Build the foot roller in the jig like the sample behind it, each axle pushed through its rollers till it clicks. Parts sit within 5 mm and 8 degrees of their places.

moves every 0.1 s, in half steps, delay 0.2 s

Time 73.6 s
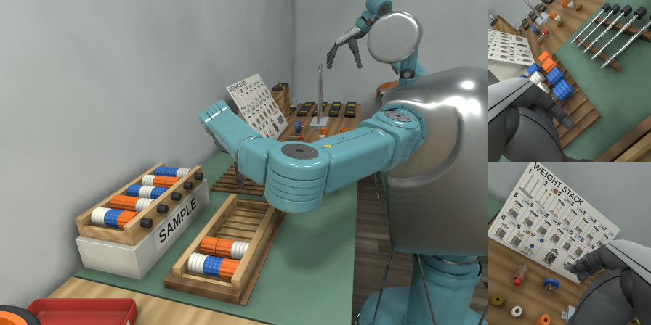C522 R593535561500600500420500560096t515488623i521606624m504606625e656534579 L496594449500600500466499406028t515483624i515423625m506456574e516554364

L535500598
L531500587
L522500566
L513500543
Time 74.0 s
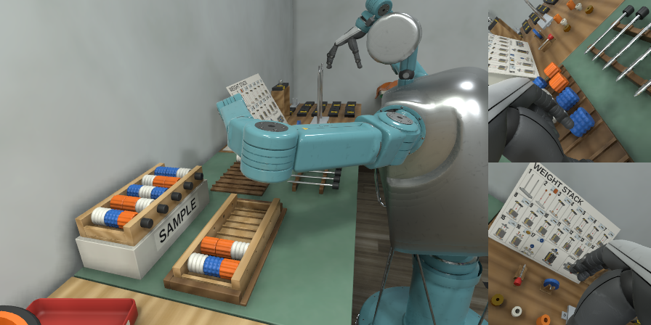C522 R593534561500600500420500560096t515488623i521606624m504606625e656535579 L504594471499600500466499406028t515483624i515423625m506456574e507548380

L507500519
hold
hold
L500500500
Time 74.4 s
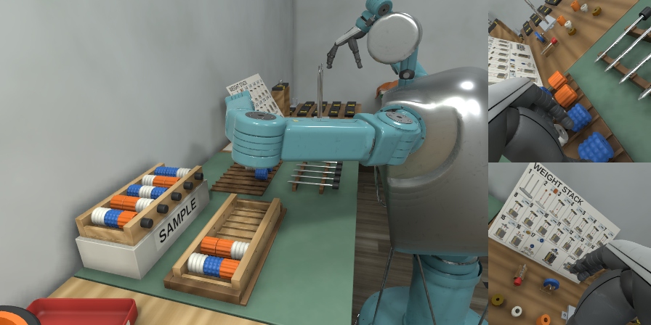C522 R593535561500600500420500560096t515488623i521606624m504606625e656535579 L507594482499600500466500406028t515483624i515423625m506456574e503547389

L500504500
L500520500498498499500
L500540500
L500546500498500499500e497510503
L499540502e498506506
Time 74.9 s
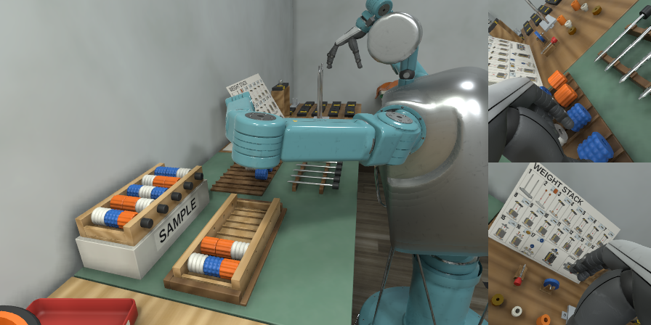C522 R593535561500600500420500560096t515488623i521606624m504606625e656535579 L507596482500600500467500406028t515483624i515423625m506456574e503547389

L500524500
hold
hold
hold
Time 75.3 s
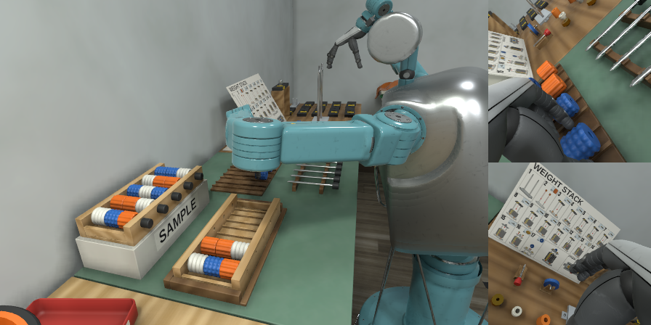C522 R593535561500600500420500560096t515488623i521606624m504606625e656535579 L507604482500600499467499406028t515483624i515423625m506456574e503549390

Lt500495500i500505500
hold
Lt500495500i500505500
Lt500496500i500505500
Lt500496500i500501500
